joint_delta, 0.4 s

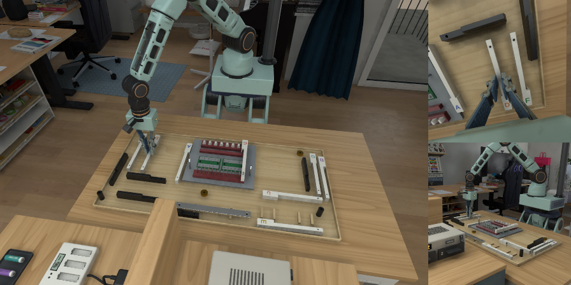R joints 36 43 -1 101 2 36 -38, 431 -301 41, 0 1 -100, -1 -100 -1, 11. Torso joints 320. Base. Camera 1150 57 779, -73 -10 -68, -14 99 0

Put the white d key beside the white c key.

R467446498542500511531489 B500500500
